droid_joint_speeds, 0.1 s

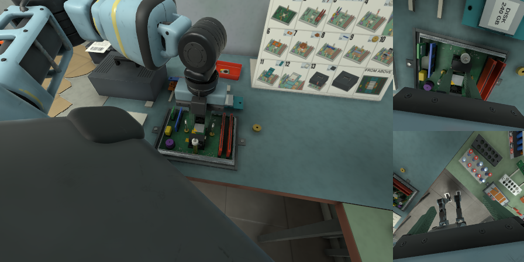R joints 151 42 -71 109 -55 116 -101, 387 -192 316, 0 0 -100, 0 -100 0, 110. L joints 133 58 -98 128 94 -87 103, 415 241 46, -1 0 -100, 55 -83 -1, 27. Torso joints 307. Base. Head 43 54. Camera 198 50 398, 43 40 -81, 69 -73 0

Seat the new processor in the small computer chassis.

[0.00, 0.00, 0.00, 0.00, 0.00, 0.00, 0.00, 0.00, -0.05, 0.02, -0.03, 0.01, -0.07, 0.04, 0.00, 0.79, 0.000, 0.000, 0.000, 0.00, 0.00, 0.00]
